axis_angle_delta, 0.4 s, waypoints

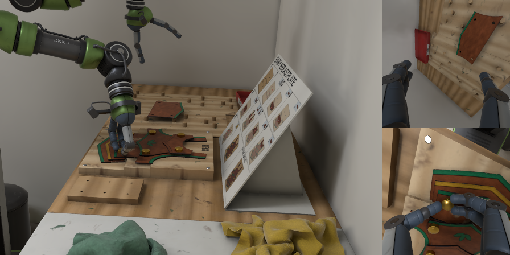R 361 -197 2, -1 1 -100, -38 92 1, 13, tips 0 -16 129, 12 15 130, -12 15 130. L 442 269 196, 58 8 -81, -80 -11 -59, 126, tips 0 75 145, 12 -74 147, -12 -74 147. Base. Camera 465 -1261 453, 6 94 -33, 100 -5 4

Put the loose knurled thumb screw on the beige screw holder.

right position: -0.2 0.2 0.0; rotation: 0.00 -0.01 1.00 51.2; gripper: 0.0; thumb: 0.0 0.3 -0.1; index: 0.0 -0.2 -0.1; middle: 0.0 -0.2 -0.1
left position: 0.0 0.0 -0.1; rotation: -0.17 0.79 -0.58 0.5
base: 0.0 0.0 0.0
